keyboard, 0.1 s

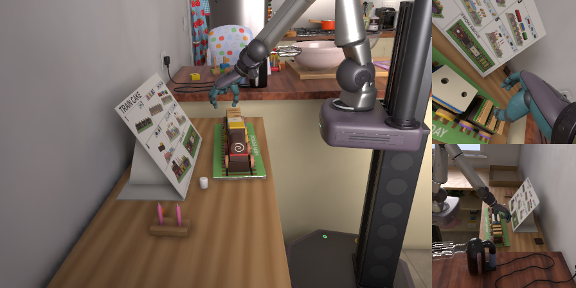R 19 361 1193, -4 96 28, -100 -3 -3, 54, tips 15 13 124, 24 81 125, 6 83 125, -10 40 66, -21 39 59. Base. Camera 494, -2 40 92, 100 4 0

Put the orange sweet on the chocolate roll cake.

> a9 r2 s22 q1 x19 thumb 0 2 0 index 0 -4 0 middle 0 -4 0
